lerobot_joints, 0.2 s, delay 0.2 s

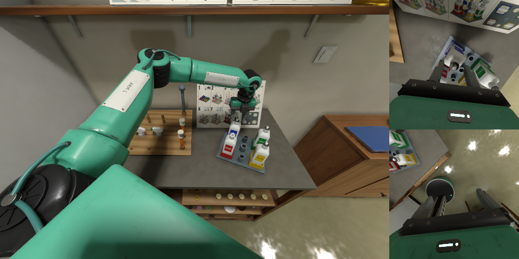R joints -8 130 25 112 131 -87 33, 452 -367 1293, 0 0 -100, 0 -100 0, 110. L joints 101 20 -109 77 -77 78 -98, 681 92 1036, 0 1 -100, 48 -88 -1, 50. Torso joints 695. Base. Head 29 46. Camera 126 38 1487, 61 34 -72, 49 -87 0
{"right_j1.pos": -8.5, "right_j2.pos": 129.5, "right_j3.pos": 25.2, "right_j4.pos": 111.7, "right_j5.pos": 131.0, "right_j6.pos": -86.7, "right_j7.pos": 32.6, "right_grip.pos": 100, "left_j1.pos": 100.6, "left_j2.pos": 20.4, "left_j3.pos": -108.5, "left_j4.pos": 77.0, "left_j5.pos": -76.9, "left_j6.pos": 78.4, "left_j7.pos": -98.0, "left_grip.pos": 46, "t1.pos": 694.9, "forward.pos": 0.0, "left.pos": 0.0, "turn_left.pos": 0.0, "pan.pos": 29.1, "tilt.pos": 45.8}

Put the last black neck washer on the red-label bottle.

{"right_j1.pos": -8.5, "right_j2.pos": 129.5, "right_j3.pos": 25.2, "right_j4.pos": 111.8, "right_j5.pos": 131.0, "right_j6.pos": -86.7, "right_j7.pos": 32.6, "right_grip.pos": 100, "left_j1.pos": 101.1, "left_j2.pos": 20.3, "left_j3.pos": -108.3, "left_j4.pos": 76.9, "left_j5.pos": -76.5, "left_j6.pos": 79.0, "left_j7.pos": -98.0, "left_grip.pos": 54, "t1.pos": 694.9, "forward.pos": 0.1, "left.pos": 0.0, "turn_left.pos": 0.0, "pan.pos": 29.0, "tilt.pos": 45.8}
